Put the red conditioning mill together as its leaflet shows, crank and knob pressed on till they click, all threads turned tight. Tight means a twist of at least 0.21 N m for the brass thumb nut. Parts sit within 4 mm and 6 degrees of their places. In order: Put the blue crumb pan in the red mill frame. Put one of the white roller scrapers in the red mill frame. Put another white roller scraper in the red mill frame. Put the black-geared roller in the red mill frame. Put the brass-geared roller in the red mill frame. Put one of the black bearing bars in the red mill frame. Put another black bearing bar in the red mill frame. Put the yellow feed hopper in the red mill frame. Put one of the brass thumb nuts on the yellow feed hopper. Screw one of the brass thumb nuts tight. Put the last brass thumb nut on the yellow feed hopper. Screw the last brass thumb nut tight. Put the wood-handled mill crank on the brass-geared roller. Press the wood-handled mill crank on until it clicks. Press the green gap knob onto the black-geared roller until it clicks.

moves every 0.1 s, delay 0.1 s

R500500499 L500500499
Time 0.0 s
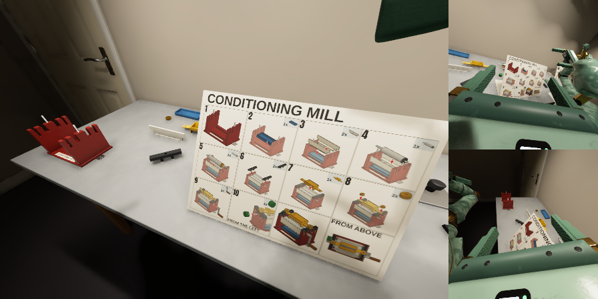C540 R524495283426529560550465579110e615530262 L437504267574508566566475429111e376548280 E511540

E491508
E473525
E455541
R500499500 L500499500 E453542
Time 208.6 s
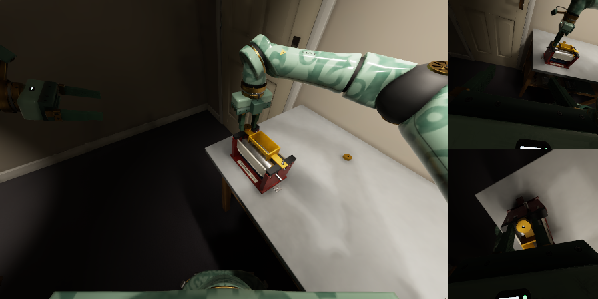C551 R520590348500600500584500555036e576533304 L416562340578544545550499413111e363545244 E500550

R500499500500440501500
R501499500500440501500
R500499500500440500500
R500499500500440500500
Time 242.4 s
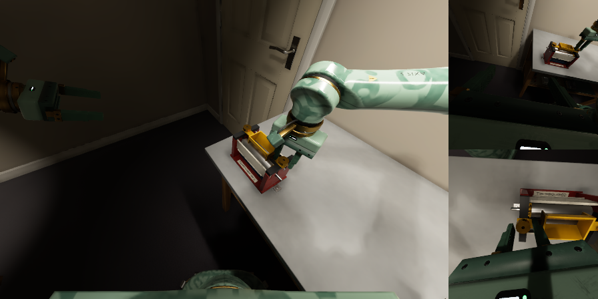C551 R542591313501600500414500550036e609525287 L416562341578544545550499413111e363545244 E500550

R501499500500464500500
hold
hold
R501499499500504500500
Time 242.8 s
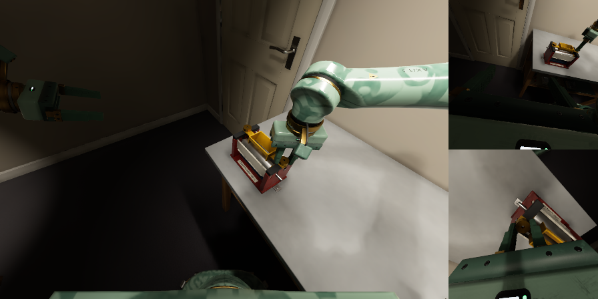C551 R542590313500600501401500510028e609524287 L416562341578544545550499413111e363545244 E500550

R501499499500523500500
R500499499500544500500
R500499499500555500500
R500499499500556500500
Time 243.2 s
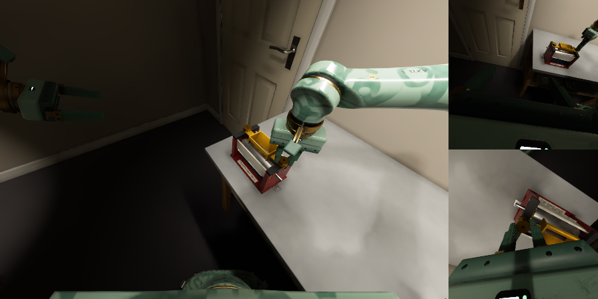C551 R542590313500600500413500550028e609526287 L416562340578544545550499413111e363545244 E500550

R500499499501556500500
R500499500501556500500
R500499500501556500500
R499499500501557500500
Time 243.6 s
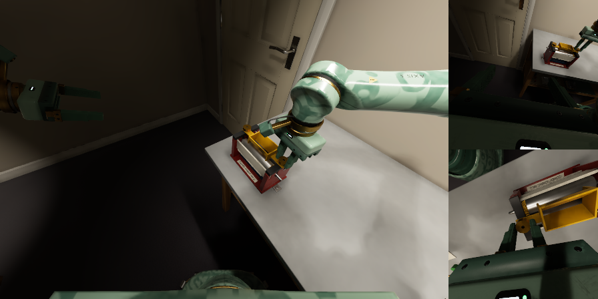C551 R542590313500600500477500597028e610530287 L416562341578544545550499413111e363545244 E500550

R499499500501556500500
R499499501501556500500
R499499501501556500500
R500499501502556499500
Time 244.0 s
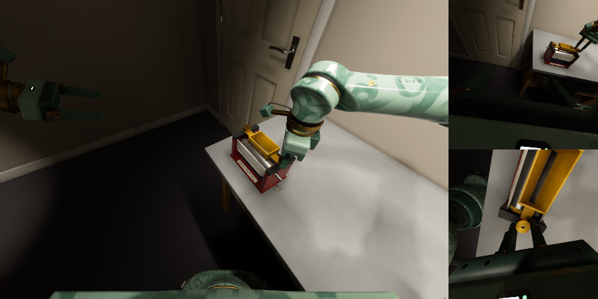C550 R542590312500600499556500583028e610534287 L416562341578544545550499413111e363545244 E500550

R500499502502556499500
R500499502501556499500
R500499502501556500500
R500499502502557499500
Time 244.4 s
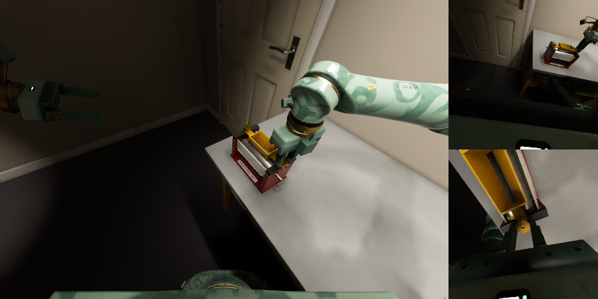C550 R542590312500600499599500516028e610539288 L416562341578544545550499413111e363545244 E500550

R500499502502557499500
R501499502501556499500
R501499502501556500500
R501499502501556499500
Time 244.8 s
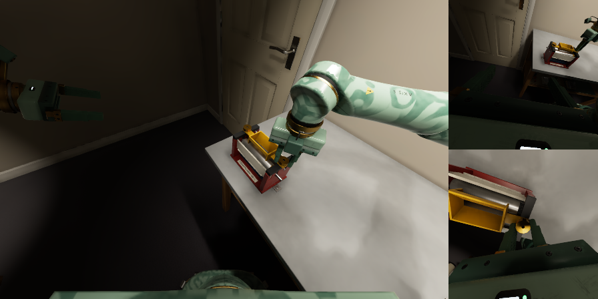C550 R542590312500600500579500438028e610544288 L416562341578544545550499413111e363545244 E500550

R501499501501556499500
R501499501501556499500
R502499501501556499500
R502499501501557500500
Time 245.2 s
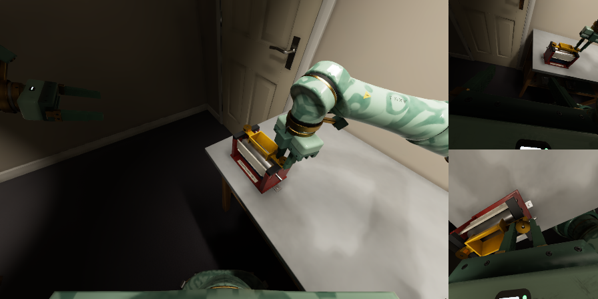C551 R542590312500600500508500400028e609550288 L416562340578544545550499413111e363545244 E500550

R501499500501557500500
R501499500501553499500
R501499500501533499500
R501499500500513500500
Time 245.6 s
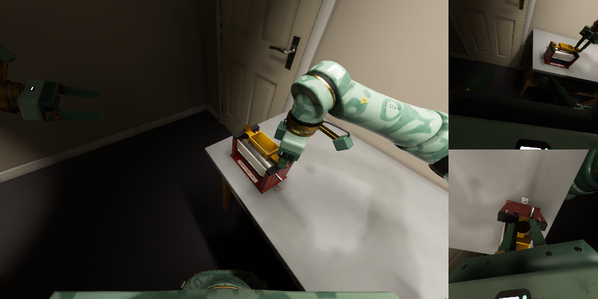C551 R542590313500600500436500423028e607555288 L416562340578544545550499413111e363545244 E500550

R501499500500502500500
hold
R501499499500499500510
R501499499500499500509
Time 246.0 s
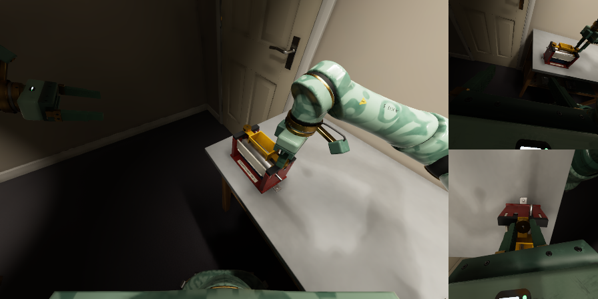C551 R542590313500600500432500426028e607555288 L416562341578544545550499413111e363545244 E500550

hold
hold
R500500500500496499500
R500500500500475500500
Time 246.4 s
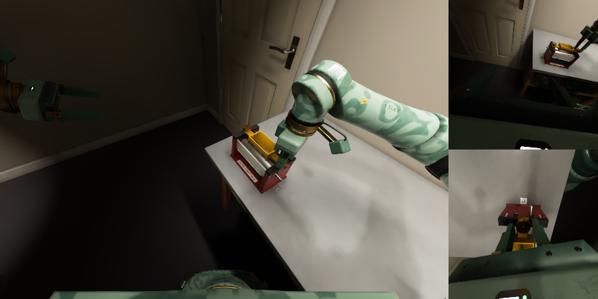C551 R542590313500600500433500425037e607555288 L416562341578544545550499413111e363545244 E500550

R500499500500453500500
R501499499500442500500
R501499499500440500500
R500500499499439501500
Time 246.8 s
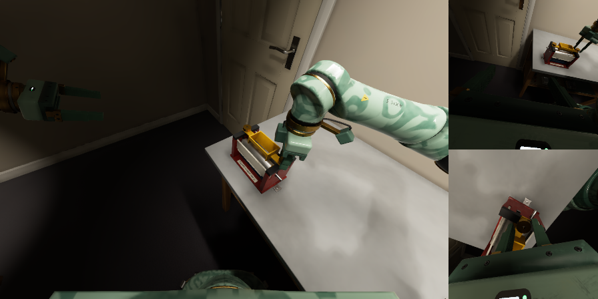C551 R542590313501600500494500400037e609549288 L416562341578544545550499413111e363545244 E500550

R500499500499439501500
R500499500500440500500
R500499500500440500500
R500500499499440500500
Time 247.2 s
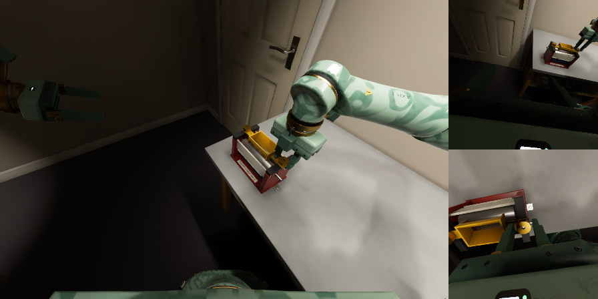C551 R542590313501600500574500433037e610542288 L416562341578544545550499413111e363545244 E500550

R501499499499440501500
R500499500500440501500
R500499500500439501500
R500499500500439500500
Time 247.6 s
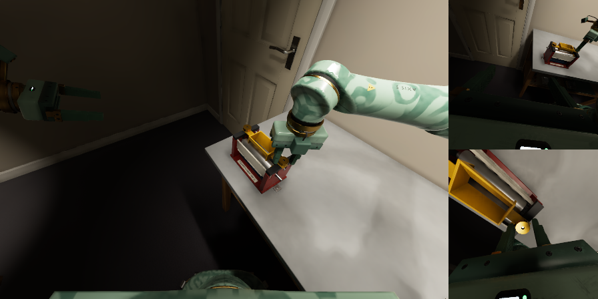C551 R542590313500600500599500514037e610537288 L416562341578544545550499413111e363545244 E500550

R500499499499439500500
R500499499499440500500
R500500500500440500500
R500500500500440501500
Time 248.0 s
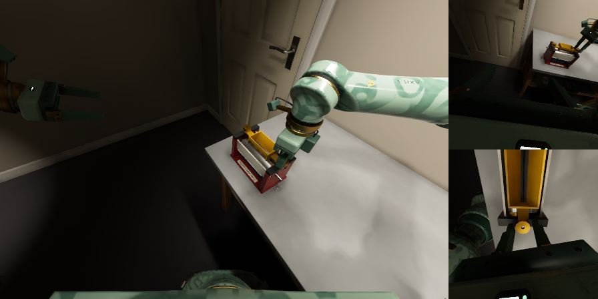C551 R542590313501600500552499586037e610532287 L416562341578544545550499413111e363545244 E500550

R500499499499439500500
R501499499499439500500
R500499500499440500500
R500499500499440500500
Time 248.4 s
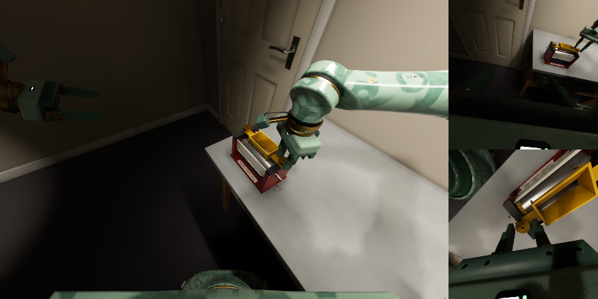C551 R542590313501600500466500594037e609528287 L416562341578544545550499413111e363545244 E500550

R500500500499440500500
R500500500499439501500
R500499499499439501500
R500499499500440500500
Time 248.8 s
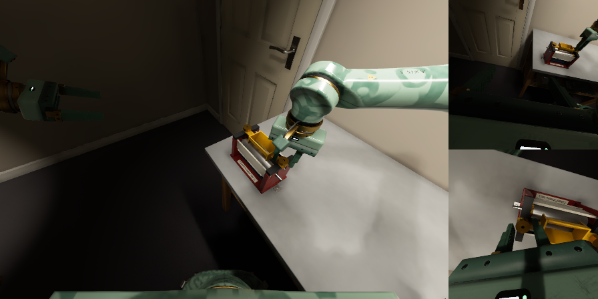C551 R542590313500600500406500533037e609524287 L416562341578544545550499413111e363545244 E500550

R500499499500444500464
R500499500500464500500
R501500500500486500500
R501500500
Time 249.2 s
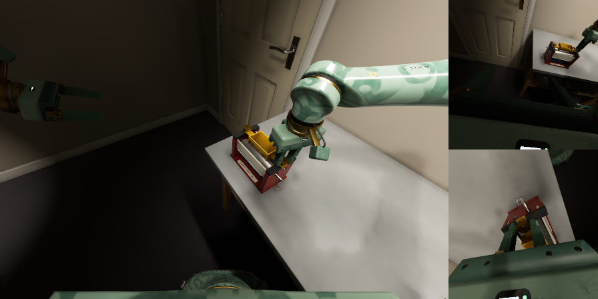C550 R542590313500600500405500469028e608522286 L416562341578544545550499413111e363545244 E500550

R501500500500505500500
R501500500500525500500
R501500500500547500500
R501500500500559500500
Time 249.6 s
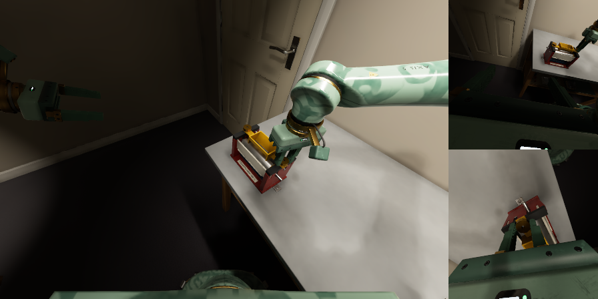C551 R542590313500600500400500491028e609523287 L416562341578544545550499413111e363545244 E500550

R501500500501561499500
R501500500501561499500
R500500500501560500500
R500500500501560500500
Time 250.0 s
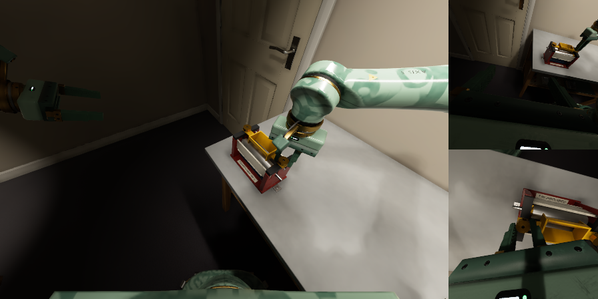C550 R542590313501600500431500572028e609527287 L416562341578544545550499413111e363545244 E500550

R500500500501560500500
R500500500501561500500
R500500500501561500500
R500500501501561500500
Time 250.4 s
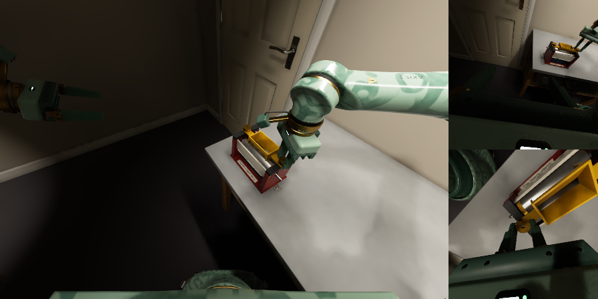C550 R542590313500600500512500599028e610531287 L416562341578544545550499413111e363545244 E500550

R500500501501560499500
R500500501502560499500
R500500501502560499500
R500500501502560499500
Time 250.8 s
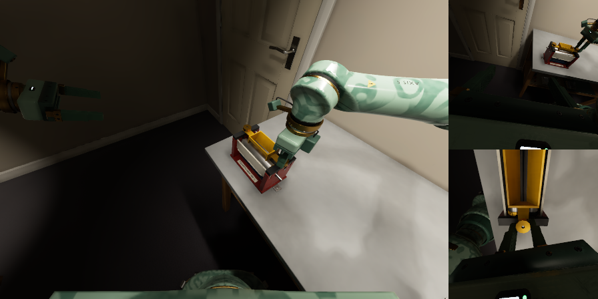C550 R542590312500600500584500554028e610536288 L416562341578544545550499413111e363545244 E500550

R500500501501560499500
R500500501501560499500
R501500501501561499500
R501500501501561499500
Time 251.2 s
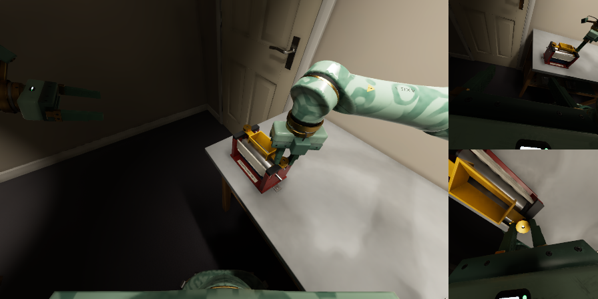C550 R542590312500600500595500470028e610542288 L416562341578544545550499413111e363545244 E500550

R501500501501560499500
R501500501501560499500
R501499501501560499500
R501499501501561500500
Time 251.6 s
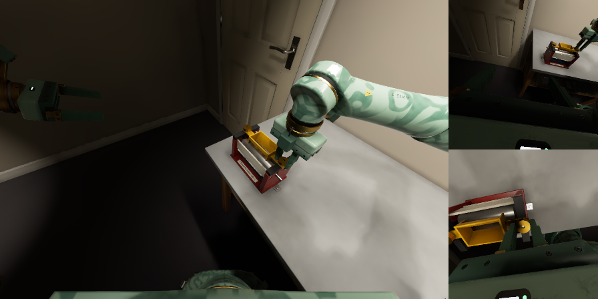C550 R542590313500600500537500407028e609547288 L416562341578544545550499413111e363545244 E500550

R501499501501561500500
R501499500501560500500
R501499500501556499500
R501499500501536499500
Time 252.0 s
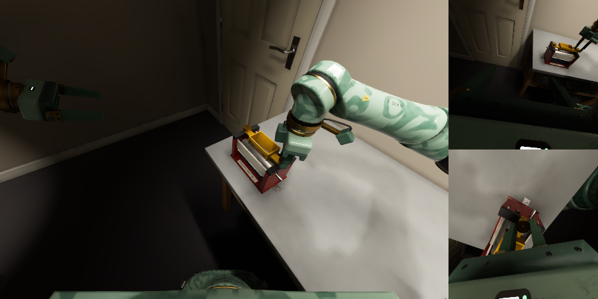C551 R542590313500600500452500412028e608554288 L416562340578544545550499413111e363545244 E500550

hold
R501499500500502500500
hold
hold
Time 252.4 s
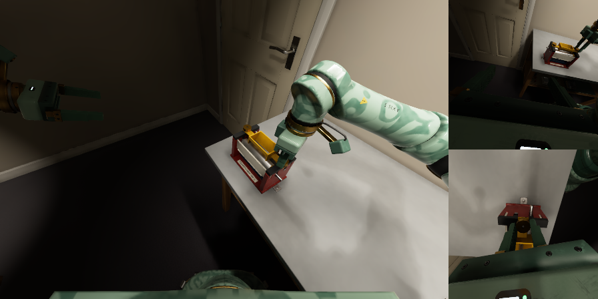C551 R542590313500600500434500425028e608554288 L416562341578544545550499413111e363545244 E500550

R501499500500499500510
R501499500500499500508
hold
R500500499
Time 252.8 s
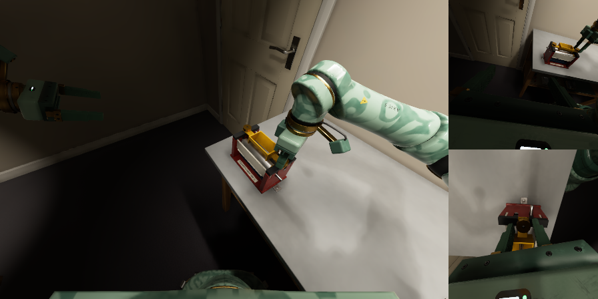C551 R542590313500600500434500425036e608554288 L416562341578544545550499413111e363545244 E500550

R500500499500496500500
R500500499500475500500
R500499500500453500500
R500499500500442500500
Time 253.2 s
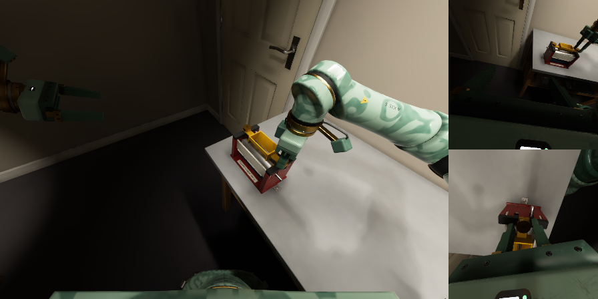C551 R542590313500600500454500411036e608552288 L416562341578544545550499413111e363545244 E500550

R500499499500440500500
R500500499499440500500
R500499499499439500500
R501499500499439501500
